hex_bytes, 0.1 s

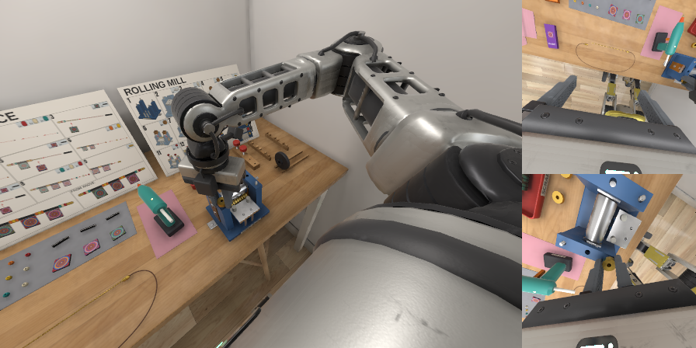R -89 329 231, 0 100 0, 98 0 -22, 21. L -353 110 18, 0 100 0, 77 0 64, 110. Base. Head -40 46. Camera 462, 0 72 69, 100 0 0

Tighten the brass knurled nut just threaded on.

8008008008007FFA25FFF800800800800800800000800800800800800
